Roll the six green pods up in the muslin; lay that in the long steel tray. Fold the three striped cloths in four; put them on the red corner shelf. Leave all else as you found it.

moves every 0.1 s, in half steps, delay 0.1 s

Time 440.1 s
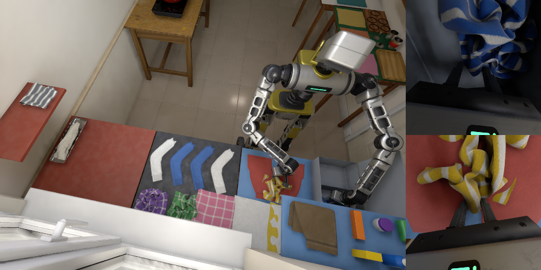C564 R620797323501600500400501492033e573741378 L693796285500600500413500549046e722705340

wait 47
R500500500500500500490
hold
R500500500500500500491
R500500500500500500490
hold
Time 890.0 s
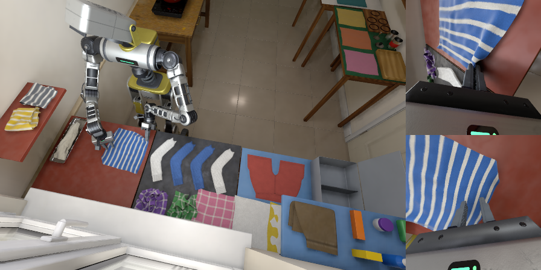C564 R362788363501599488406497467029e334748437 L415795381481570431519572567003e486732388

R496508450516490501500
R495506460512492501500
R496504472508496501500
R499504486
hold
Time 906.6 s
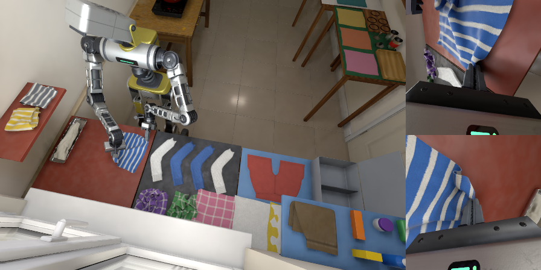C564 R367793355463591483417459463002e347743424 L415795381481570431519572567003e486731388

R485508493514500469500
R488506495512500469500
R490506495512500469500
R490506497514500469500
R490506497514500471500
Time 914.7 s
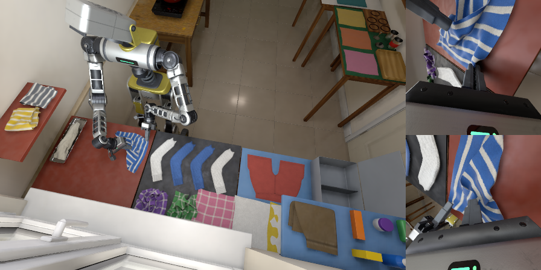C564 R394790366546587520421550465000e351744425 L415795381481570431519572567003e486731388

R519496511498500504500
R515498509498500504500
R510498505
hold
hold
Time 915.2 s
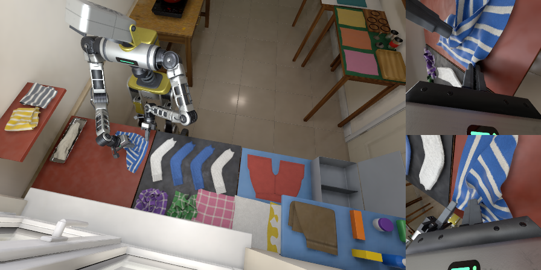C564 R398789368543588519419548465000e352746426 L415795381481570431519572567003e486731388

hold
R498500500497500508500
R496502498491500517500
R496502496490500523500
R494502494488500527500
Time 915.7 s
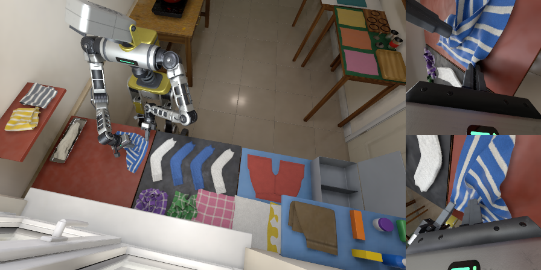C564 R397789368536592516416539463000e352746427 L415795381481570431519572567003e486731388

R496504494486498529500
R496510496486500531500
R496514496486500529500
R498516498488500527500
R498520498491500519500
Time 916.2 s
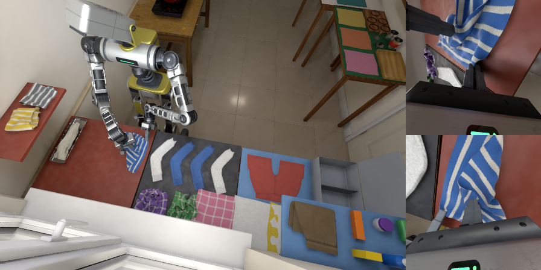C564 R396792367509600503409509460000e354746426 L415795381481570431519572567003e486731388

R500522500495500512500
R500518500
R500512500498500504500
hold
hold
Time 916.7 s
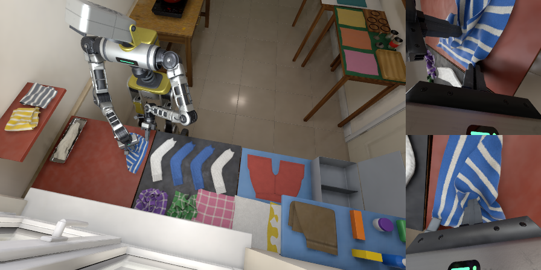C564 R396796367499600499409499460000e355746427 L415795381481570431519572567003e486731388

hold
R500504500
R500508500
R500510502
R500508502
R500506500
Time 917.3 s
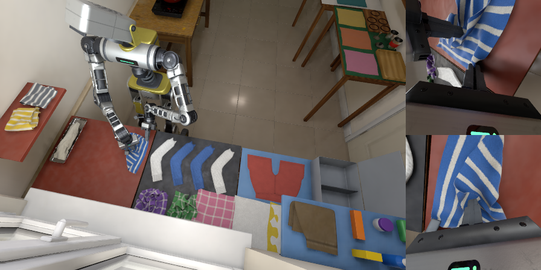C564 R396798367499600499409499460000e356746427 L415795381481570431519572567003e486731388

hold
R498506500
R494504498
R490504497
R483504493
R479504492
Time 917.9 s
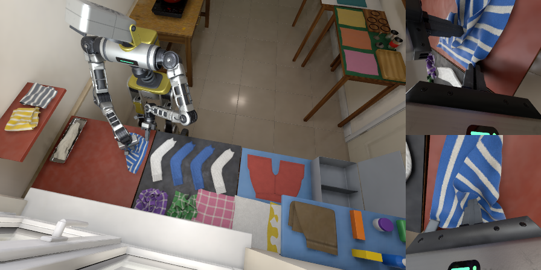C564 R395798366500600499409499460000e355746427 L415795381481570431519572567003e486731388

R475504490
R471506490
R471506488
R469504488
R469504488
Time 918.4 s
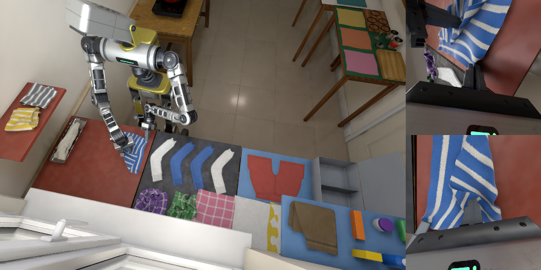C564 R390798364500600499409500459000e352745426 L415795381481569431519572567003e486731388

R469506488
R469504488
R471504490
R473504490
R479504492
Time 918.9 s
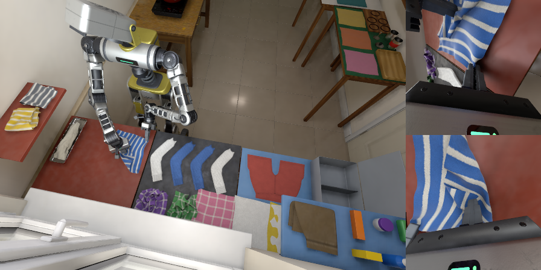C564 R383798361500600499409500460000e349744425 L415795381481569431519572567003e486731388

R488504495
hold
hold
R494504500
R492504499502500500500
R488504499
